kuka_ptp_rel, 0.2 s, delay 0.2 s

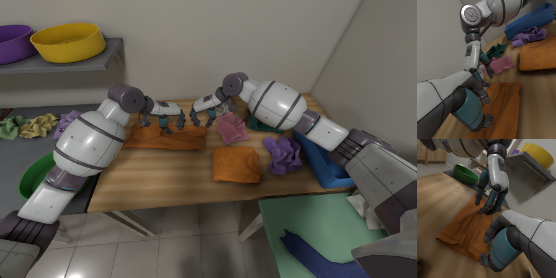R joints 70 42 -50 95 79 -62 -31, 736 -126 54, 2 6 -100, 39 92 7, 27, tips 21 34 153, 30 81 154, 6 82 155. L joints 65 28 -42 103 59 -75 -17, 707 9 85, 5 -2 -100, -43 90 -4, 27, tips 21 -34 154, 30 -81 155, 6 -82 155. Torso joints 464. Base. Head -14 51. Camera 198 -19 617, 61 -15 -78, -24 -97 0

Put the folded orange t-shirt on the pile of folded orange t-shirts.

R: PTP_REL {A1 -0.27, A2 0.01, A3 0.21, A4 -0.31, A5 0.87, A6 0.09, A7 -1.56}
R: GRIP(26.6)
L: PTP_REL {A1 1.17, A2 -1.40, A3 -1.73, A4 -0.71, A5 1.55, A6 -1.76, A7 -2.80}
L: GRIP(27.7)
